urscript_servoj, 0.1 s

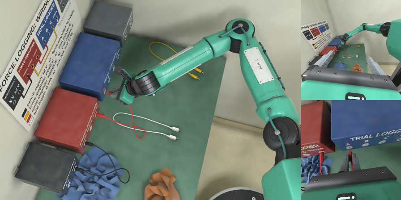R joints 50 85 -57 109 -130 58 58, 593 -573 1044, 61 -26 -75, -39 -92 0, 11. L joints 60 25 -20 103 -64 84 -49, 527 71 1346, -21 -95 -24, -90 28 -33, 110. Torso joints 705. Camera 523 45 2266, -5 -42 -90, -99 12 0
servoj([0.8708, 1.4835, -0.9940, 1.9062, -2.2658, 1.0132, 1.0129]) # right
rq_move(230) # right
servoj([1.0493, 0.4337, -0.3544, 1.7931, -1.1098, 1.4688, -0.8549]) # left
rq_move(0) # left
set_torso([0.705])

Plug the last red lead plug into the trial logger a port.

servoj([0.8764, 1.4666, -0.9890, 1.8826, -2.2633, 1.0166, 0.9961]) # right
rq_move(255) # right
